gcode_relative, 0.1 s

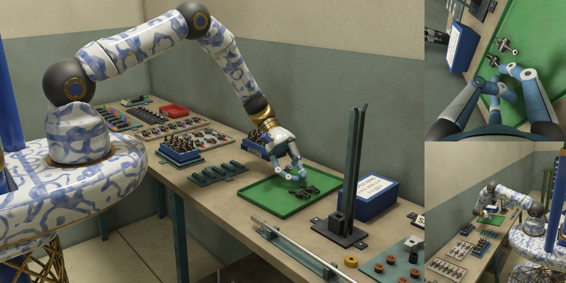R 576 -223 42, -1 -77 -64, 0 64 -77, 24, tips 0 28 102, 13 8 146, -14 8 146. Base. Camera -178 -898 539, 53 77 -37, 81 -58 -4

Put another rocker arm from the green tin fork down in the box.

G91 G1 X-0.5 Y-4.6 Z-6.3 A0.0 B0.0 C0.0 S23.7
